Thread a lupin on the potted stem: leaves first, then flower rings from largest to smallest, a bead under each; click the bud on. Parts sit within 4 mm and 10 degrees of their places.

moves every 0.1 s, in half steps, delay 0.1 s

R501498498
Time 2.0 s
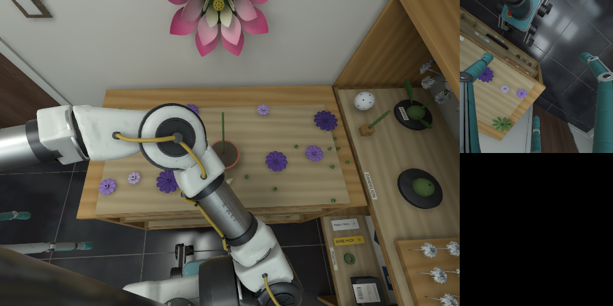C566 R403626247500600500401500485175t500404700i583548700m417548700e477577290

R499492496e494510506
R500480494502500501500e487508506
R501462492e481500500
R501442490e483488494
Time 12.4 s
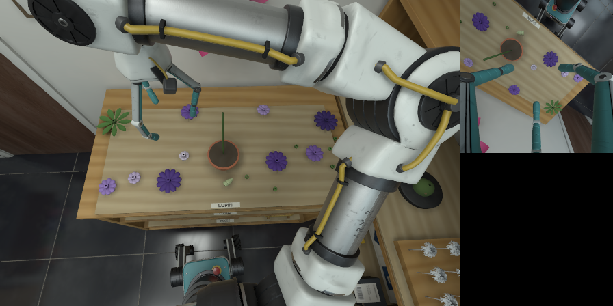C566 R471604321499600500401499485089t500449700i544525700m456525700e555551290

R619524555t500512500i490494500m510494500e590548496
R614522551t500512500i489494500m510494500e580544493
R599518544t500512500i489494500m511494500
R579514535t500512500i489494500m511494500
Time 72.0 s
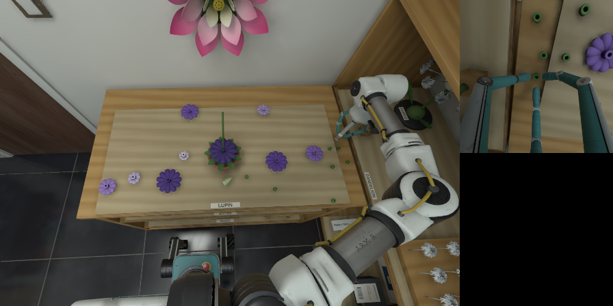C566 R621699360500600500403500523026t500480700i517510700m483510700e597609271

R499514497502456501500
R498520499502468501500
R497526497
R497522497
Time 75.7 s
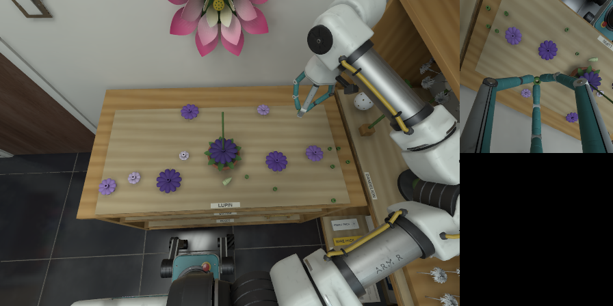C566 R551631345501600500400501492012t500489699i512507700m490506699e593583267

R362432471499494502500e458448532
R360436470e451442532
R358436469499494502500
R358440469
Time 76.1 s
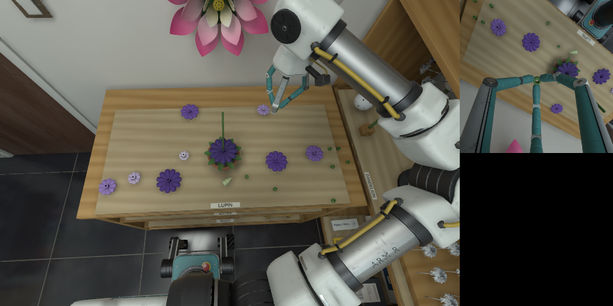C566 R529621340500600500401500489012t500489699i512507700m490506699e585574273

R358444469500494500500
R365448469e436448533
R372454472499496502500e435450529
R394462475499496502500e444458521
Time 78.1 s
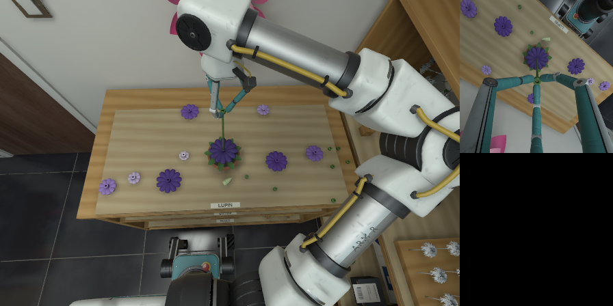C566 R497620334500600500401500485012t500489699i512507700m490506699e571565283

R497586497e521532505
R496608499e521544513
R499622497e523550514
R499620497
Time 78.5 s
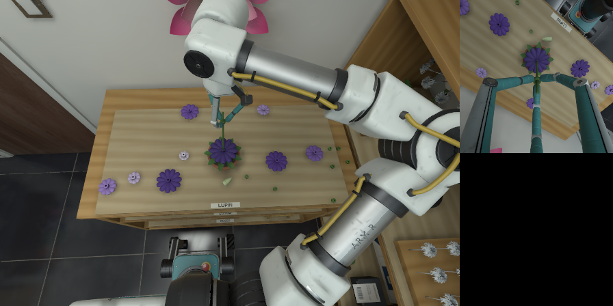C566 R497636334500600500401500485012t500489699i512507700m490506699e573570284

R499602497
R497578497
R497546497
hold
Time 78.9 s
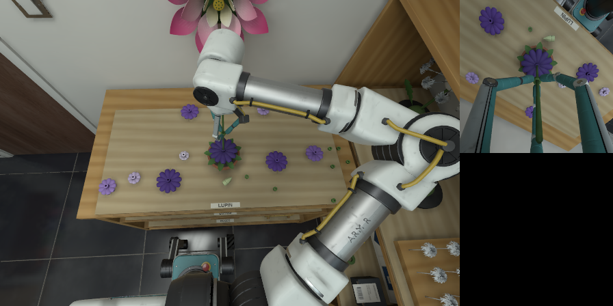C566 R497651334500600500401500485012t500489699i512507700m490506700e575576286

R499506497
hold
hold
hold
Rt500498501i498499499m501500500
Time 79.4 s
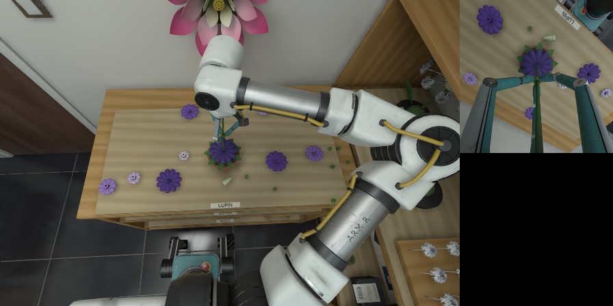C566 R497652334500600500401500485012t500489699i512507700m490506700e575577286

Rt500481504i517510505m482511505
Rt500452507i541523506m458524506
Rt500437503i552530504m448529504
Rt500447498i550528497m451527497
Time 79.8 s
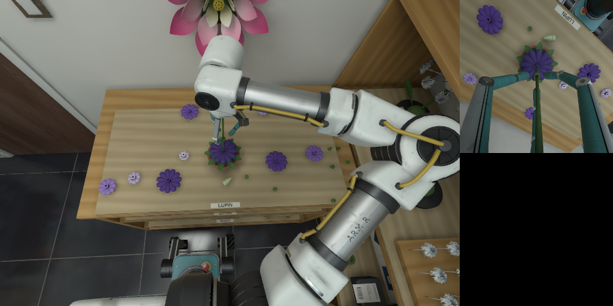C566 R497652334500600500401500485076t500455706i538522706m462523706e575577286

Rt500465494i535520493m464520493
Rt500479495
Ri509505497
hold
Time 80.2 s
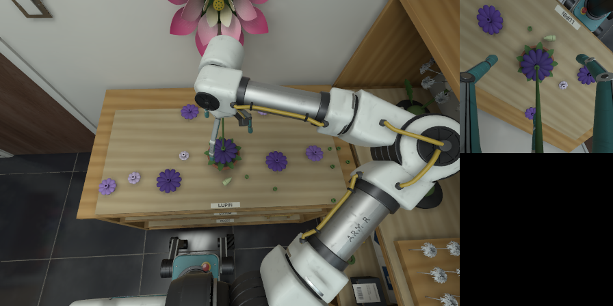C566 R497652334500600500401500485175t500406700i582547700m418547700e575577286

R498490499t500506500i495497500m505497500
R498476499t500512500i489494500m510494500
R496452499t500511500i490494500m510494500e499482491
R497424497t500511500i491495500m510494500e494470487
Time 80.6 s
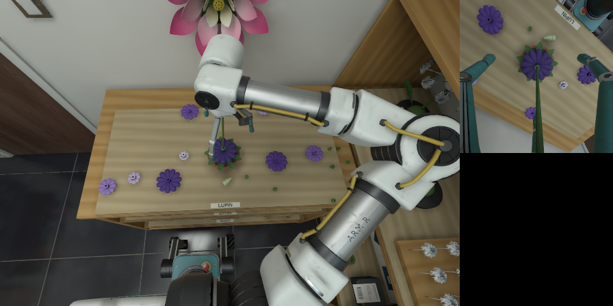C566 R497650334500600500401500485160t500413700i575543700m425543700e575576286

R497396497t500511500i490494500m510494500e489458484
R497374497t500511500i490494500m510494500e485454482
R499362497t500511500i490494500m510494500e483452482
R497360497t500511500i490494500m510494500e478452484
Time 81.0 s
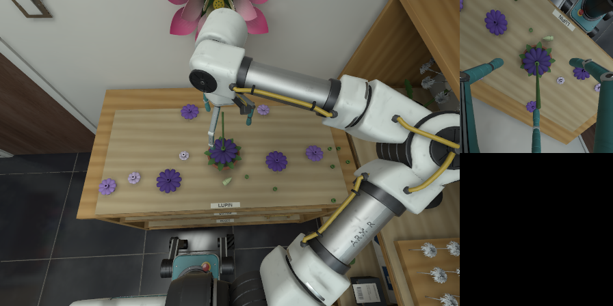C566 R497634334500600500401500485133t500427700i563536700m437536700e573568283

R492374493t500511500i490494500m510494500e474456489
R477396488t500511500i490494500m510494500e470460494
R455428478t500511500i490494500m510494500e463464502
R425462466t500511500i490494500m510494500e457468509
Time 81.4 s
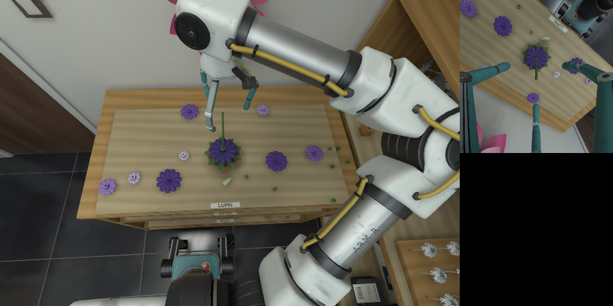C566 R496614333500600500401500485104t500441700i551529700m450529700e568561282

R405496456t500511500i490494500m510494500e452474518
R396524452t500512499i490494497m510494495e453480520
R399554456t500512488i489494487m511494485
R406582458t500512478i490494478m510494475
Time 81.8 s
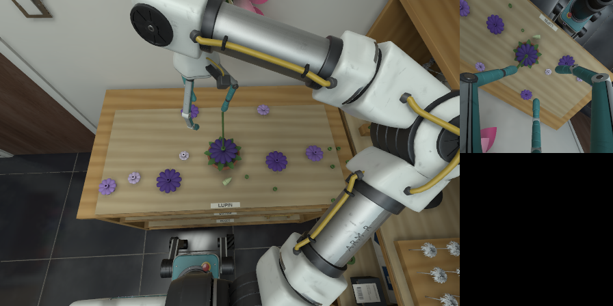C566 R484613328500600500401500485078t500454700i540523699m461522699e561557284

R416606461t500512471i490494472m510495474e466516537
R424620464t500511479i491495480m508495482e468520538
R429626466t500511489i491495490m509495492e470526540
R435628468t500499500i502501500m498501500e464530543
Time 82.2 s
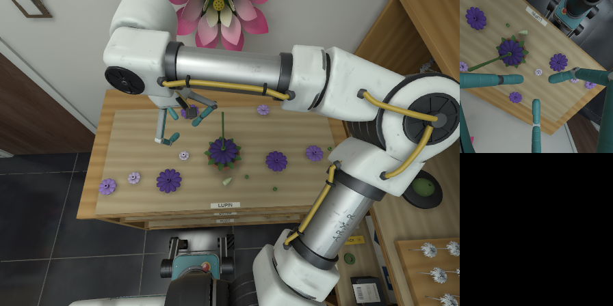C566 R468631321501600500401501485041t500472668i524513668m477513668e553558291

R438632471t500504498i496498498m504498498e463536547
R442634472t500502500i497499500m502499500e458540549
R446636473t500503498i497499498m503499498e454544550
R448636474t500503499i496498499m504498499e449548550
